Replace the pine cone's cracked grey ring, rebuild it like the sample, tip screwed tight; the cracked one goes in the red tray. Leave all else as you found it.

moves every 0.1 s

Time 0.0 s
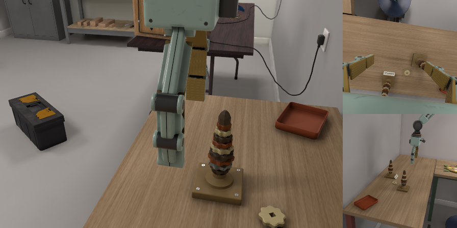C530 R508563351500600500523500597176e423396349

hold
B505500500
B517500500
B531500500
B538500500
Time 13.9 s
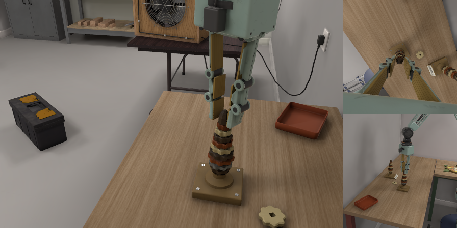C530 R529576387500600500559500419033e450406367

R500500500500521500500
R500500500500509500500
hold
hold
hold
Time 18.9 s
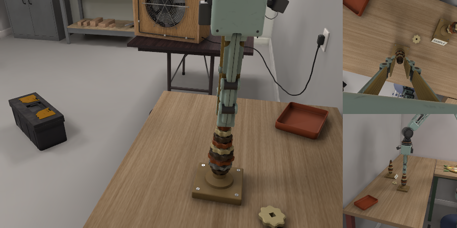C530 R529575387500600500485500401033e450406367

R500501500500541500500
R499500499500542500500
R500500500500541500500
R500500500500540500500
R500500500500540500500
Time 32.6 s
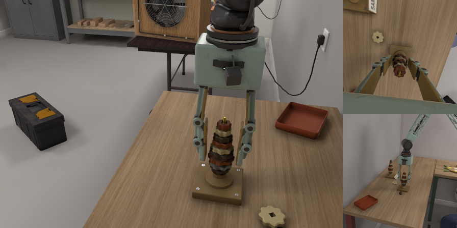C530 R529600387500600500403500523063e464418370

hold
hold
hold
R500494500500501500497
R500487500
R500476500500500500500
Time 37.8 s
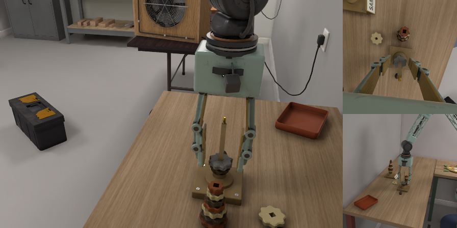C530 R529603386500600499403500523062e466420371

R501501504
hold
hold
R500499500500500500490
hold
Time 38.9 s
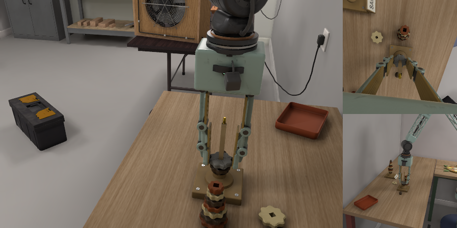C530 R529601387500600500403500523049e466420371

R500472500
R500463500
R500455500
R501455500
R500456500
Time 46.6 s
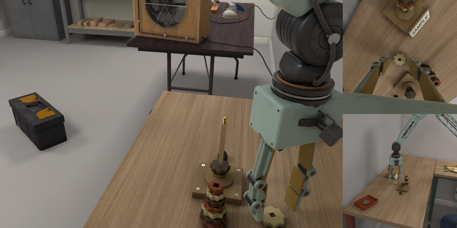C530 R553613361500600501405500470070e482434355

hold
R500501500
R500504500
R500507501
R500511501500501500500
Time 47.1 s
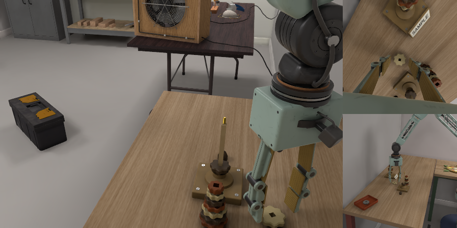C530 R553614362500600500405500470070e482435355

R500513501500501500487
R500511501
R500506500
R500503500
hold
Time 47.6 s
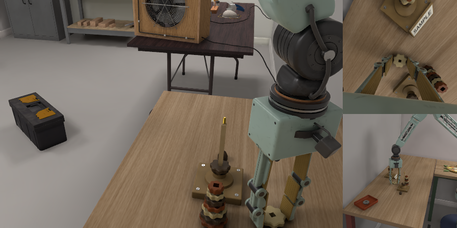C530 R553619362500600500404500471057e485438355

hold
R500499500500500500490
hold
hold
hold
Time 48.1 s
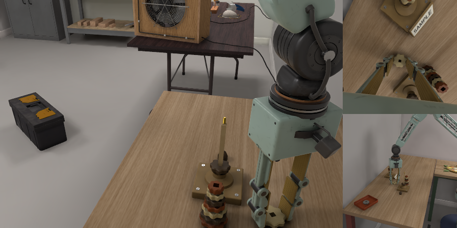C530 R553619362500600500404500471048e485438355

R500500500500500500497
hold
hold
R499494500
R499486500
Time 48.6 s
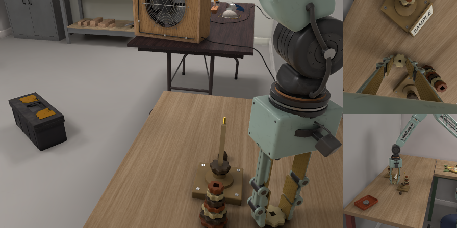C530 R553617362500600500404500471048e484438355

R500479500
R500475500500502500500
R497472503499505500500
R493468507500507500500
R489461512500510500500
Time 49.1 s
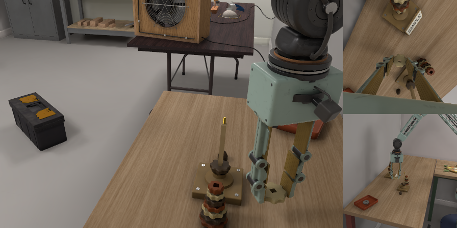C530 R551602364501600500402501479048e476428356

R487454514500512501500
R485451517500513501500
R485452516500513501500
R484452517500513502500
R482455520500513502500
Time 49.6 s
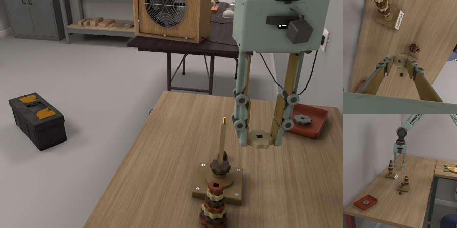C530 R542576373501600500400501504048e459411359

R477468524500513502500
R473481528500512501500
R475493528501510501500
R479501523501508501500
R487508513501505502500
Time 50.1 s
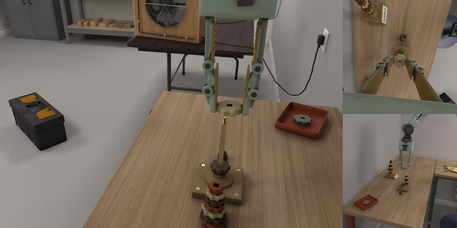C530 R530569386502600499403502523048e446403365

R494510506
R499508501
hold
hold
hold
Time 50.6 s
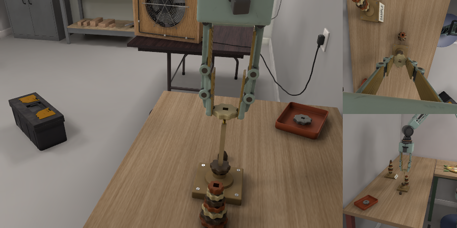C530 R529572387500600500403500523048e448404366

R500504500
R500510500
R500514500
R500515500
R500515500
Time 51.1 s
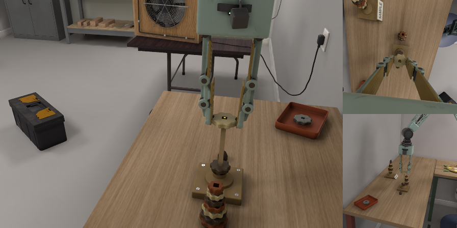C530 R529578387500600500403500523048e451406367

R500517500
R500523499
R500530500
R500535500
R500537500
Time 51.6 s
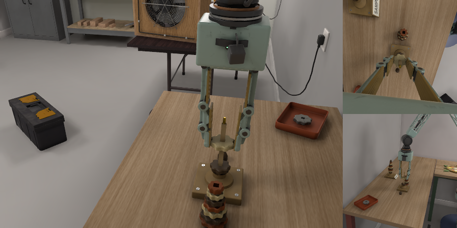C530 R529593387499600500403499523048e459413369

R500532500
R500526500
R500516500
R500509500
R500504500
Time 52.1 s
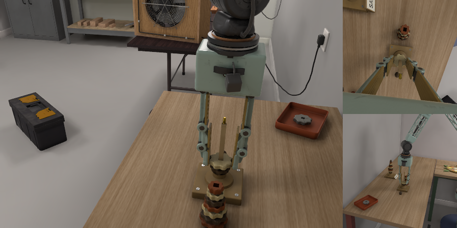C530 R529603387500600500403500523048e466420371

hold
hold
R500500500500500500529
hold
hold
hold
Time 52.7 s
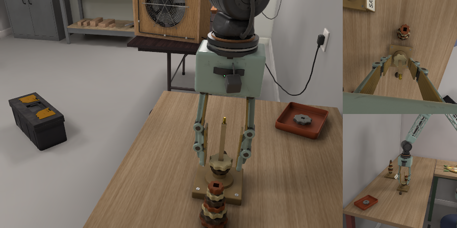C530 R530603387500600500403500523071e467420371

hold
hold
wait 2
R499497496
R498492492
R496485485
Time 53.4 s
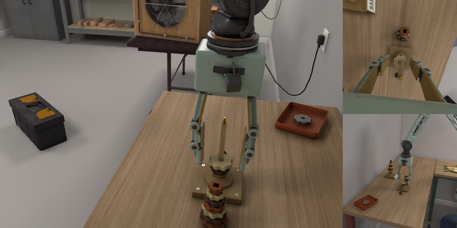C530 R529603386500600500403500523077e465419370

R494480478
R492480468
R491484462
R492492462
R492497466
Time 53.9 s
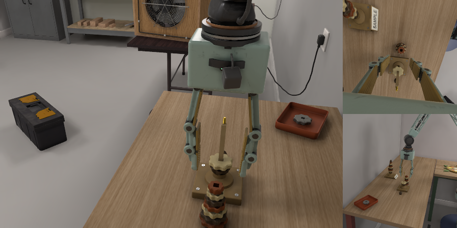C530 R525593368500600501403500523077e459411358

R495500476
R496500486
R499500494
R500500498
hold
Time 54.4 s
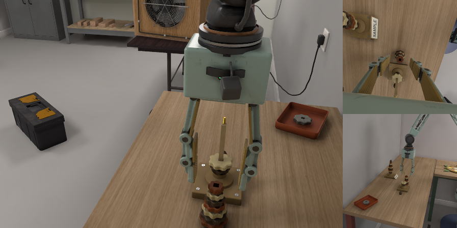C530 R523593361500600501403500523078e458410354

R500500501499500500500
R500500500
hold
R500501500
R500505501
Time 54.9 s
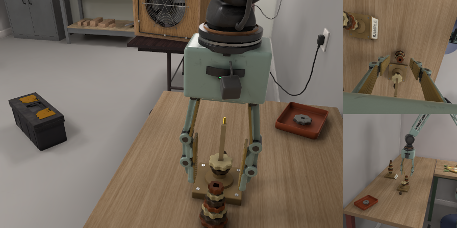C530 R523593361500600500403500523078e458410354

R500511500
R500520500
R500529500
R500537500
R500540500
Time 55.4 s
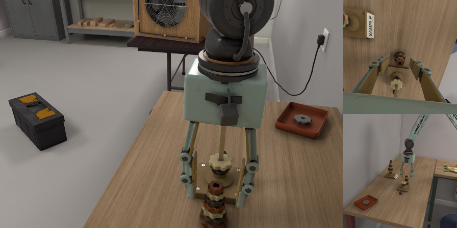C530 R523606361499600500403499523077e467418355

R500534500
R500526500500500499488
R499516500
R500509500
R499503500
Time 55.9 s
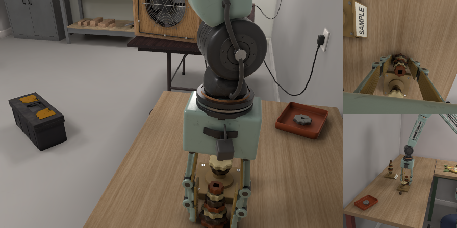C530 R523618361500600500403500523066e475426356

R500501500
hold
R500500500500500500488
hold
hold
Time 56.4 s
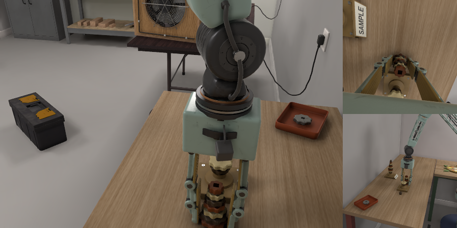C530 R523619361500600500403500523056e475427356

hold
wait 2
R500496500
R500489500
R500478501
R501469503
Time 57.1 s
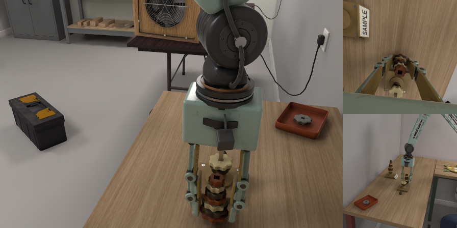C530 R523612361500600500403500523055e472423356

R502461507
R503456511
R503453514
R503453515
R504453515
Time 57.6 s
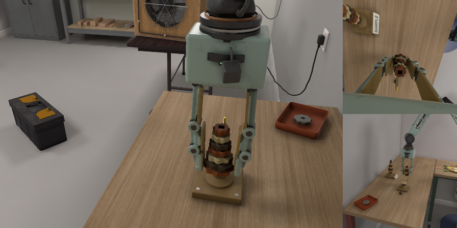C530 R525588368501600500403501523055e457409358

R504454516
R505457518
R505463521
R506475525
R507488527
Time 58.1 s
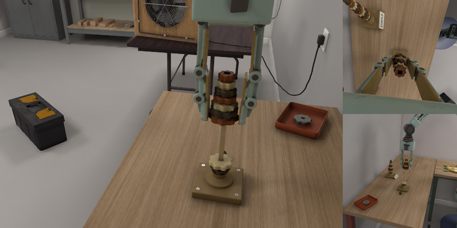C530 R527569378501600500403501523055e445401362

R507498526
R506503520
R503507511
R501509505
R500506501
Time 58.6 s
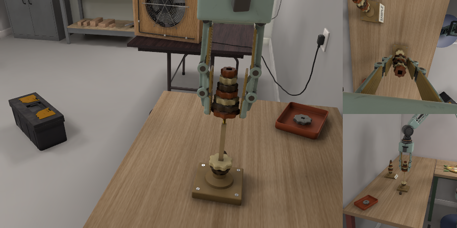C530 R529571387500600499403500523055e448404367

R500502500
hold
hold
R500504500
R500508500
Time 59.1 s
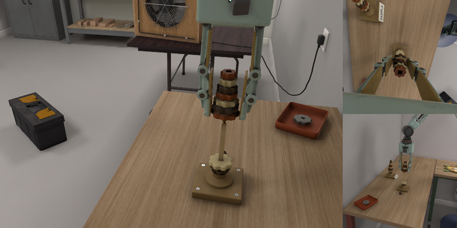C530 R529572387500600500403500523055e448404367

R500512500
R500513499
R500514500
R500515500
R500516500
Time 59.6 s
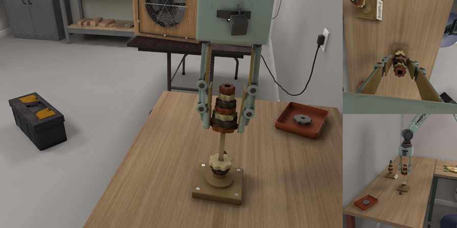C530 R529579387500600500403500523055e452408368

R500518500
R500521500
R500523500
R501524500
R500523500
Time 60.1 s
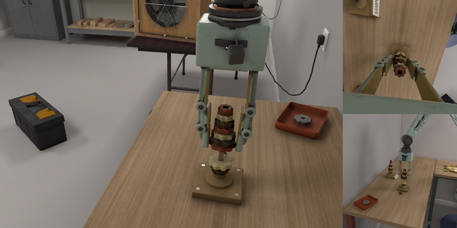C530 R529592387500600500403500523055e459413369

R500522500
R500518500
R500512500
R500507500
R500503500
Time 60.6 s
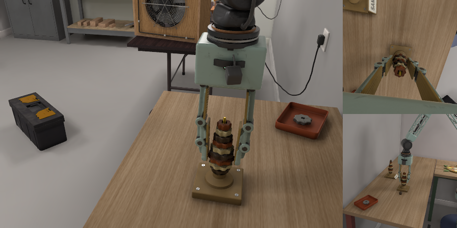C530 R529600387500600500403500523055e464418370

hold
hold
R500500500
hold
hold
hold
R500500500500500500522
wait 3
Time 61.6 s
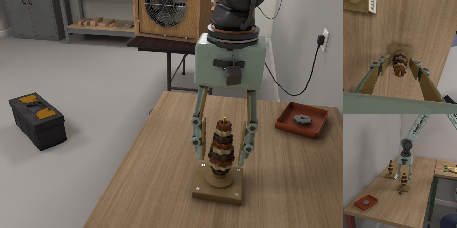C530 R529600387500600500403500523079e464418370

hold
hold
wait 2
R501500505
R503501511
R505501521
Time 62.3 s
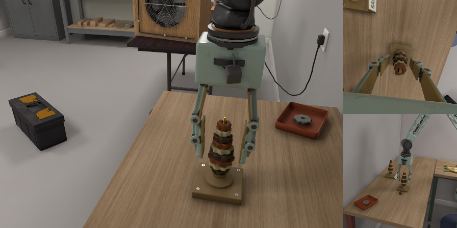C530 R530600389500600500403500523078e464419372

R507501530
R507506535
R508512535500500500470
R508518531
R506521525
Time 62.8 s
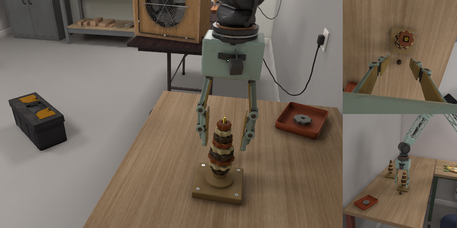C530 R534604406499600499403500523073e468426383

R504518516
R501512509
R501504504
hold
R500500500
